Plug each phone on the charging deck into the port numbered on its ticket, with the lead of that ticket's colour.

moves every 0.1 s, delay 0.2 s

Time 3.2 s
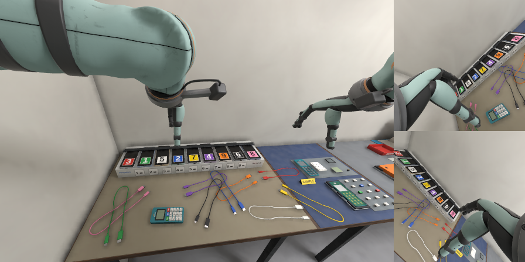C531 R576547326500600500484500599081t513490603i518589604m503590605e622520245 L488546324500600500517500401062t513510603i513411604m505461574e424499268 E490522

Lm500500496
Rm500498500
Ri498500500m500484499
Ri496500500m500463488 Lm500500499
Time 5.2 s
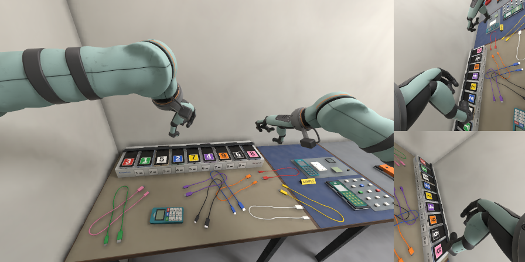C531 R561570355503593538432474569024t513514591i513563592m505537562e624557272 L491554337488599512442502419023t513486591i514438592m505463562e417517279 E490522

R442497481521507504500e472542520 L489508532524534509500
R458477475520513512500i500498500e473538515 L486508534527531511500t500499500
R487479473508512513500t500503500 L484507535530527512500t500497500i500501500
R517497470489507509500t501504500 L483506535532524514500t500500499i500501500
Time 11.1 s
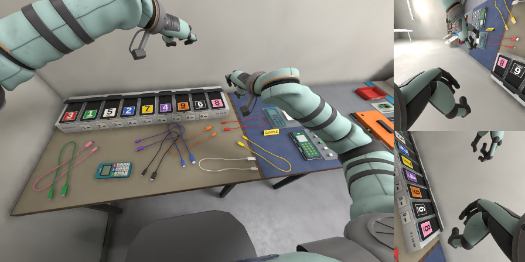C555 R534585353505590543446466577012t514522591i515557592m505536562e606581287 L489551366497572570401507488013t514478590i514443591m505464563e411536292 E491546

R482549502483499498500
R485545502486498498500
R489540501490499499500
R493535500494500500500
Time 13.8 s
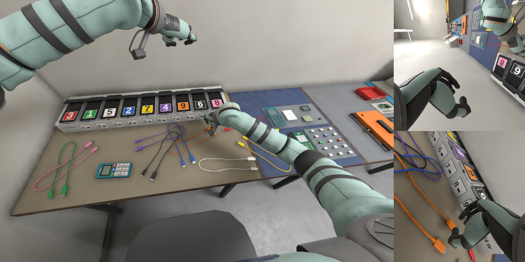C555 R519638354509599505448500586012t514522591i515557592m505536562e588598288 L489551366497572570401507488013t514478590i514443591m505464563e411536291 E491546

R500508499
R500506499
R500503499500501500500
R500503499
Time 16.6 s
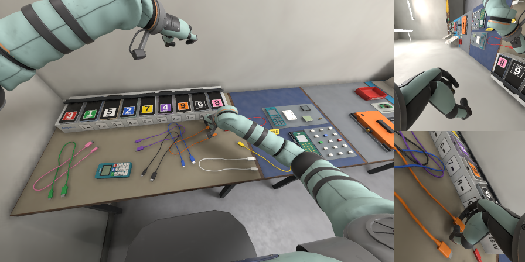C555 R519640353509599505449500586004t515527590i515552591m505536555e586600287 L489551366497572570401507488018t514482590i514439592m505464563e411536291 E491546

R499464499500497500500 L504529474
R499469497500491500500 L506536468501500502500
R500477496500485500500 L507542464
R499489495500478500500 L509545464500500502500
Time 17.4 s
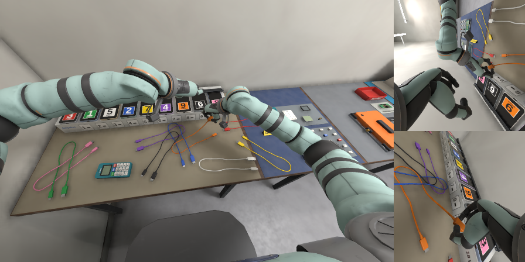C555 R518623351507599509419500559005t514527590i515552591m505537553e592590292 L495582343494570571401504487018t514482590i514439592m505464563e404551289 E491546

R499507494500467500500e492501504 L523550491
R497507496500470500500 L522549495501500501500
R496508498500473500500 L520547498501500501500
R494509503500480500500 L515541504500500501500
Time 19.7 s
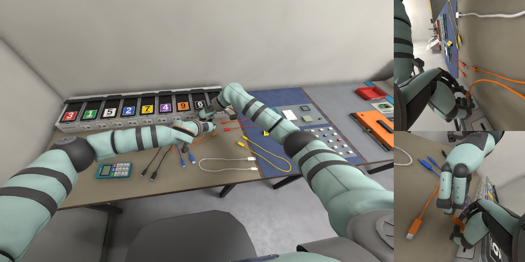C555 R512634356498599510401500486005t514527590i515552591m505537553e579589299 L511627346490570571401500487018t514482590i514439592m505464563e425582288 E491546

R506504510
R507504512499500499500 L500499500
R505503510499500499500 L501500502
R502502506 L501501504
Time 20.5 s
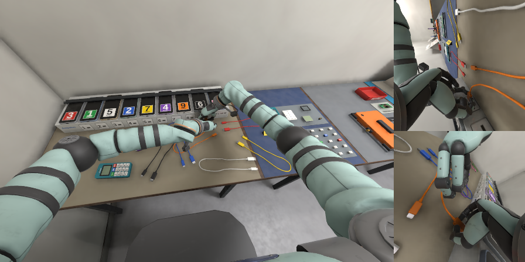C555 R515638363500600508401501487005t514527590i515552591m505537553e573588301 L512628349490570571401500487018t514482590i514439592m505464563e426582288 E491546

R499499500500496500500 L502501506
R499498500500516500500 L502501505
R500498500501517500500 L502500503
R500498500501495500500 L501500502
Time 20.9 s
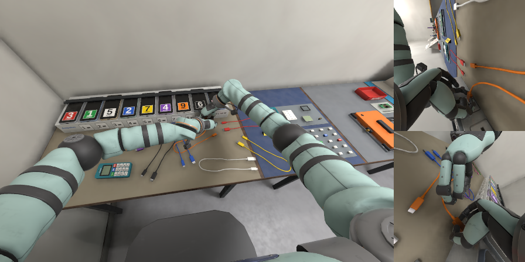C555 R516638363500600508401501484005t515527590i515552591m505537553e570586303 L513630352490570571401500487018t514482590i514439592m505464563e429582289 E491546

R500498500500486500500 L501500501
R499498501500496500500
R499498501500504500500
R500498500500504500500
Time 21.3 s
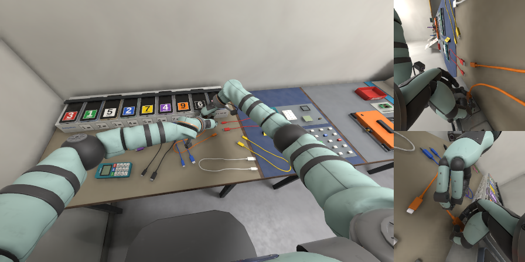C555 R516638364500600508401501483005t515527590i515552591m505537553e571587303 L514631353490570571401500487018t514482590i514439592m505464563e431582289 E491546

R500498499 L499498499
hold
hold
Rt501510496i502489494 L502503503t501495500i501506500
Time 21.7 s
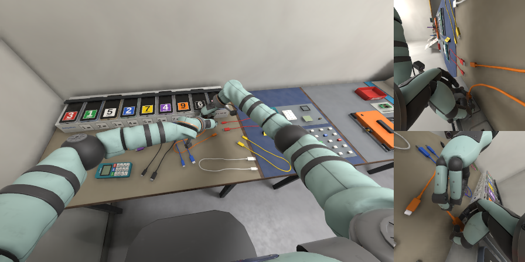C555 R515638364500600508401502488005t515527590i515552591m505537553e572587302 L514631353490570571401500487018t514482590i514439592m505464563e431582289 E491546

Rt501511495m500501499 L504507508t501489500i502511500
Rt501512495i502488493 L505510511t501489500i502512500
L505511511i500505500
L502510509t500498500
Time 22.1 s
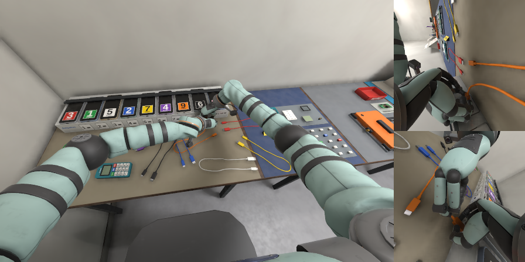C555 R516638364500600508401502487005t515527590i515552591m505538553e572587302 L515633356490570571401500487008t515476590i515446592m505464563e433582290 E491546

L500508507t499504499i500503498m500500499
L500504503t499506500i500502500
L499501501t500499500
Lt500497501
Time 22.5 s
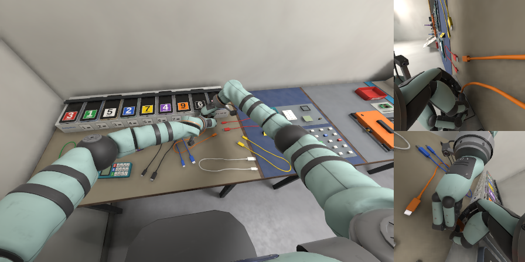C555 R515638364501600508401502487005t515527590i515552591m505538553e572587302 L516638360490570571401500487003t514473590i515450591m505464562e438583290 E491546

Lm500500501
Lt500501500i500501500
Lt501496497i501506497m500500499
Lt500498500i500501500m500499500
Lt501496499i501503499
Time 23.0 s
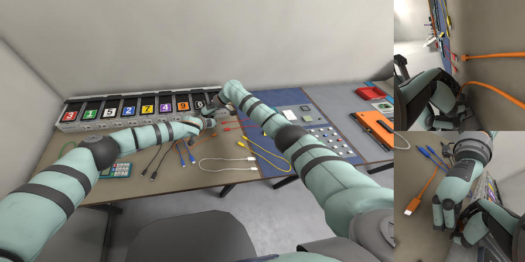C555 R515638364500600508401502487005t515527590i515552591m505538553e572587302 L516638360490570571401500487002t514472591i515451592m505464562e439583290 E491546

L499498501t500499501i500497501m500500501
L499498504
L498498506501499500500i499498501
R499498500 L496498508
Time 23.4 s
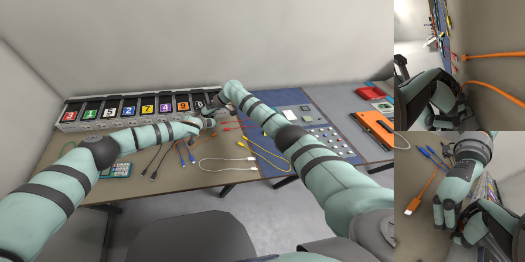C555 R516638364500600508401502487005t515527590i515552591m505538553e572587302 L516638361490570571401500487000t515469590i516454591m505463562e439583290 E491546

R499499501 L495499509t497501501
R499499501 L495499510i499498502
R499499500 L495499509501499501500
R499500501 Lt496501502i499497503
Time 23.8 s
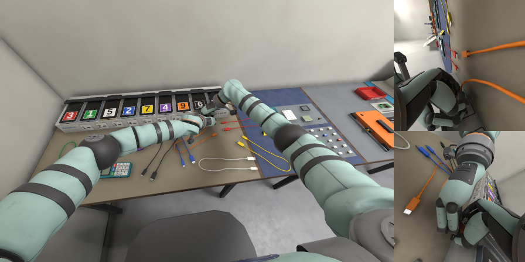C555 R515638365500600508401501487005t513527591i515551591m505538553e570587303 L516638363490569571401500486000t517469590i516453590m506464563e440582290 E491546

Lt498499500i500500501m500500499
Lt498495498i500504499m500500498
L496499506t499491496i501507497m500500497
L496499505
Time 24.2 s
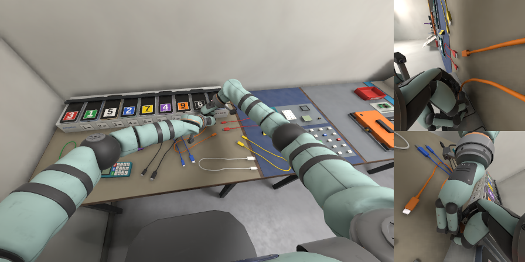C555 R515638366500600508401501487005t513527591i515551591m505538553e569586304 L516638364490569572401500486000t517469589i516454589m506464562e440582291 E491546

L496499504499500500500t499490495i501507497m500500497
Lt499490496m500500497
hold
hold
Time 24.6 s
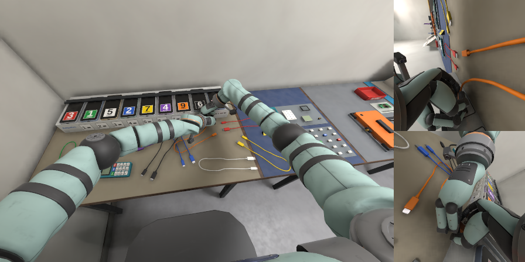C555 R515638366500600508401501487005t514527591i515551591m505538553e570586304 L516638363490569571401500486000t517469589i516454589m506464559e440582291 E491546

L498499503t499494497i501504499m500500499
L498499501t498501500i500497501m500500501
L499499500t497510501i498488502m500500504
L500498499t497513502i498486502m500500505
R500498499 L500495496t496515503i497485502
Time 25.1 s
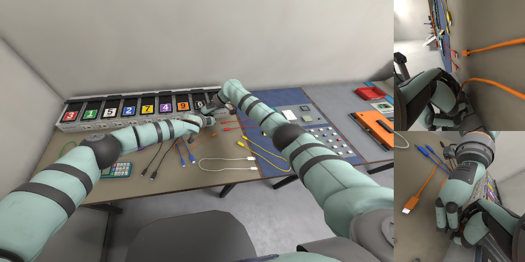C555 R515638366500600508401501487005t514527591i515551591m505538553e570586304 L516638363490569571401500486000t517469589i516453589m506464557e440582291 E491546

R500498498 L498492492t497513502i499492501
L497488485t499504499i500498500e487497501
Rt503513494 L496484480t500499499
L495485481i500501500
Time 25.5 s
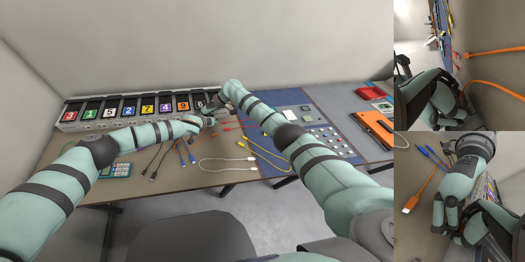C555 R515638365500600508401501487005t514527591i515551591m505538553e571586303 L516636360490569571401500486021t513484592i514438592m506464562e439582290 E491546

L495488485
L497493491
hold
hold
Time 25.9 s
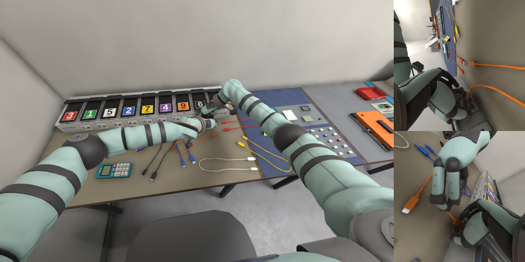C555 R515638365500600508401501487005t514527591i515551591m505538553e571586303 L514631353490569571401500486018t513482591i514439591m506464562e431582289 E491546

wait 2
Rt502510496i501491496 L500496497t500499500i500503500
Rt501503499i501497499 L500494494t500500499i500501500
R500498499t500499500i500501500 L500490491t501496498i501505498m500500499
Rt500498500 L501487487t500497500i500502500m500500501
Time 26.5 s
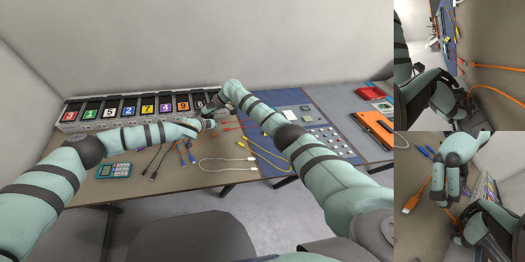C555 R515638365500600508401501487005t514527591i515551591m505538553e571586302 L514630353490569571401500486017t514482591i514440592m506464562e431582289 E491546

R499499499t500497500i500502500 L500481480t500497500i500504499m499500500
Rt500497500i500503500 L499476474t500500501i500500501m500500501
R499497499t500496500i500504500 L497473468t500499500i500502500
R500495498 L495470465t501494498i501506498m500500498
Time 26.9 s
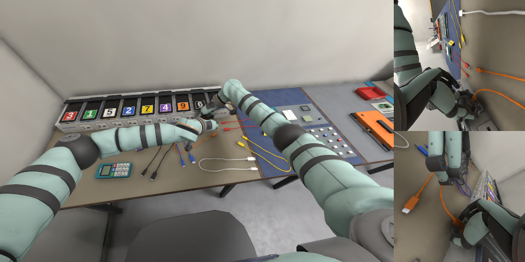C555 R515638365500600508401501487008t514525591i515553591m505538553e570586303 L514624346490569571401500486013t514479590i514444591m505464562e427581289 E491546

R500492497 L489470466498500500500t501500500i500499500m499500500
R500488496 L481472470497499499500m500500501
R500481493i499501500m500499504 L470475478495497499500t500503501m500500501e470483497
R501475489m500498506 L461478485493497499500
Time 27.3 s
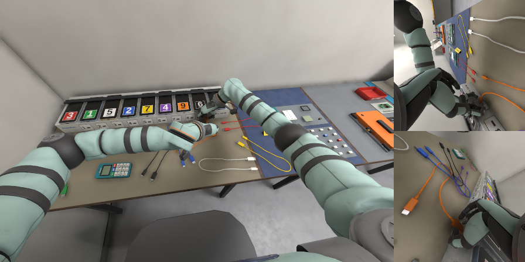C555 R515636365500600508401502487013t514522591i515557591m505538553e571586303 L510612332490571570401500486009t515476590i515446590m505464561e421579288 E491546

R502470483m500500506 L454480491492496499500
R503466478m500500505 L450482494491495499500
R503467477m500500504 L449482495490495498500
R503471480m500499503 L448482495490495498500
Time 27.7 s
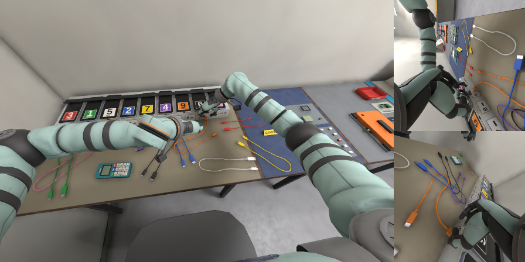C555 R516625359501600509401502488013t514521591i514557591m505537558e579584302 L493603326488577562402500481013t514478590i514443591m505464562e405571285 E491546

R502479485 L447483495491495498500
R501486490m500500501 L448483496491495498500
R500492494 L454484497491496498500
L462486497493497498500
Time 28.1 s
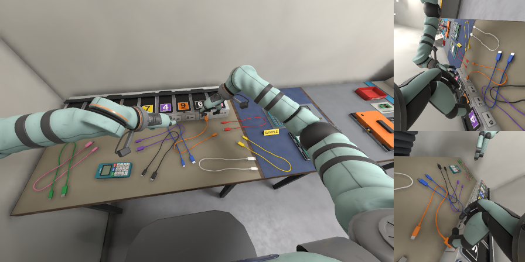C555 R517615352501600509401502488013t514521591i514557591m505536562e587581300 L470596324487585550403500474013t514478590i514443591m505464562e387559274 E491546

R501499499 L472489498495497498500
L482493498497498499500
L492496499498499500500
hold
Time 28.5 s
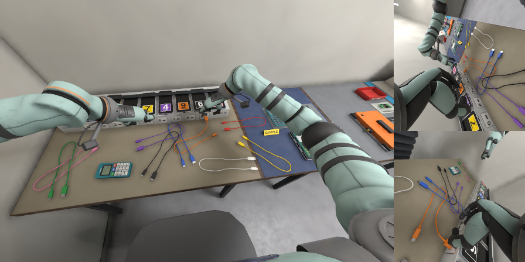C555 R517614351501600508401502487013t514521591i514557591m505537562e588580300 L455592323487590541405500470013t514478590i514443591m505464562e377549262 E491546

hold
L500498499
B500500501
B501498508
B502495520
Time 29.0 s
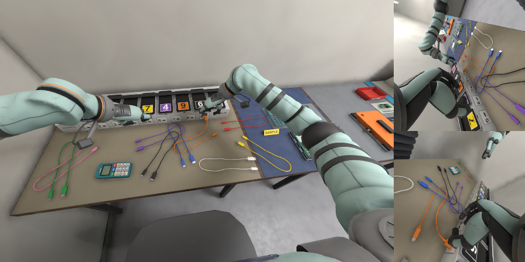C555 R517614351501600508401502487013t514521591i514557591m505537562e588580300 L454591322487591540405500469013t514478590i514443591m505464562e375548261 E491546

B503491535
R501499500 B504488548
B505485558
B506483565
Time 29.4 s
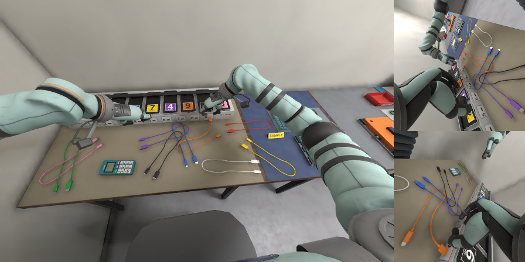C555 R517614351501600508401502487013t514521591i514557591m505537562e589580300 L454591323487591540405500469013t514478590i514443591m505464562e376548261 E491546

L501499499 B507482570
B507482572
B507483570
B506484565
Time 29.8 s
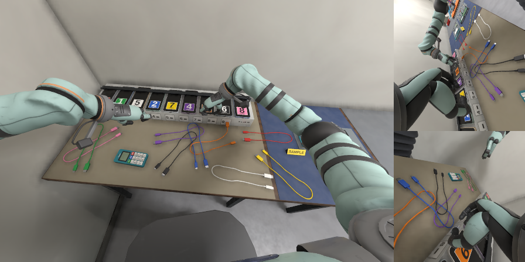C555 R517614351501600508401502487013t514521591i514557591m505537562e588580300 L454591323487591540405500469013t514478590i514443591m505464562e375548261 E491546

B505486556
B504489545
B503492533
B502495519
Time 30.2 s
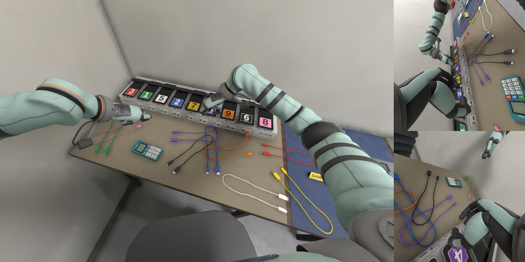C555 R517614351501600508401502487013t514521591i514557591m505537562e588580300 L454591322487591540405500469013t514478590i514443591m505464562e375548260 E491546

hold
hold
hold
hold
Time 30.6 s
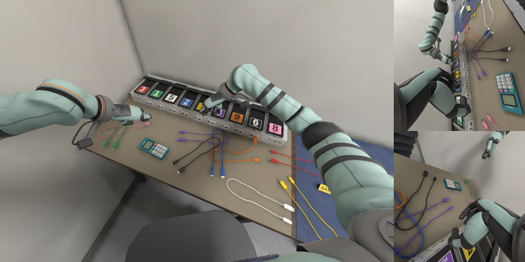C555 R517614351501600508401502487013t514521591i514557591m505537562e588580300 L454591322487591540405500469013t514478590i514443591m505464562e375548260 E491546

hold
hold
Re502492503
Re506482505
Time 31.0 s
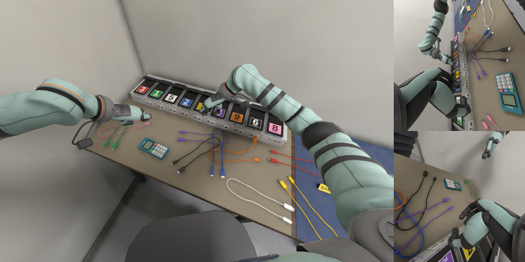C555 R517614351501600508401502487013t514521591i514557591m505537562e588580300 L454591323487591540405500469013t514478590i514443591m505464562e376548261 E491546

Re507478506
R499498497500499500500e504482505
R497499494500495500500e498495503
R494499489500490500500
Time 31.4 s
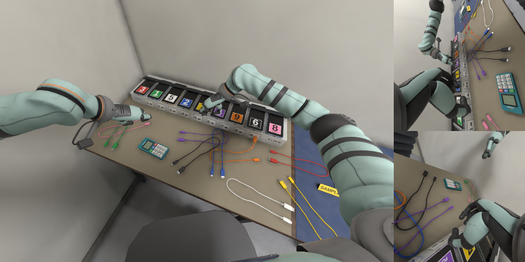C555 R517614351501600508401502487013t514521591i514557591m505537562e591574302 L454591323487591540405500469013t514478590i514443591m505464562e376548261 E491546

R490500482500483501500
R485500475500476501500
R481501469500471500500
R479501466500468500500
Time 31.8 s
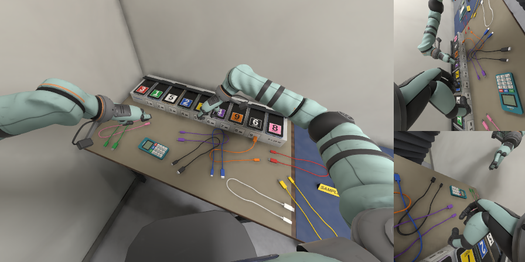C555 R514614345498600508405501468013t514521591i514557591m505537562e590573303 L454591322487591540405500469013t514478590i514443591m505464562e375548261 E491546

R478501465500466501500
R478502465500466501500
R478501466500466501500
R479501465500466500500
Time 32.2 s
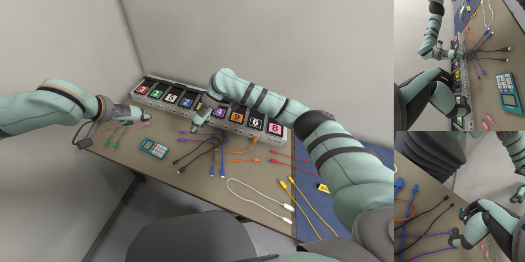C555 R504616331494600507432501427013t514521591i514557591m505537562e581575306 L454591323487591540405500469013t514478590i514443591m505464562e376548261 E491546

R479501465500467500500
R479502465499467500500
R479502466499467501500
R480504469500470501500
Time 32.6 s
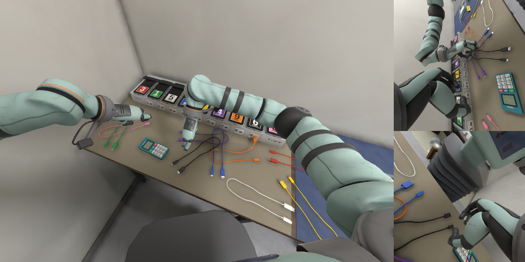C555 R494617316491600503477501403013t514521591i514557591m505537562e568575309 L454591322487591540405500469013t514478590i514443591m505464562e376548261 E491546

R484508475500476500500
R489512481499482500500
R494517488500489501500e485506496
R498520494500495501500e492506497
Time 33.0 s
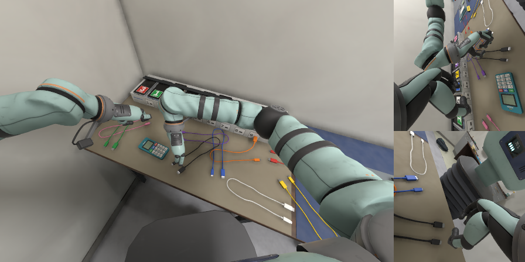C555 R486620304490599498519500402013t514521591i514557591m505537562e554575309 L454591323487591540405500469013t514478590i514443591m505464562e376548261 E491546

R500520497500498500500
R501517499
R501512499
R501507499
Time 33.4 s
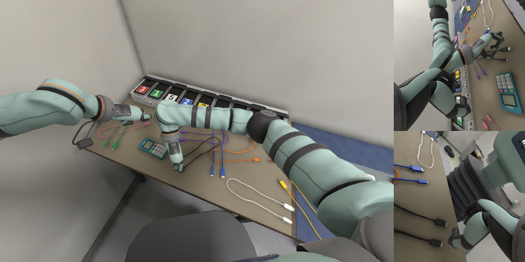C555 R484629301490599497527499404013t514521591i514557591m505537562e549578308 L454591322487591540405500469013t514478590i514443591m505464562e376548261 E491546

hold
hold
hold
hold
hold
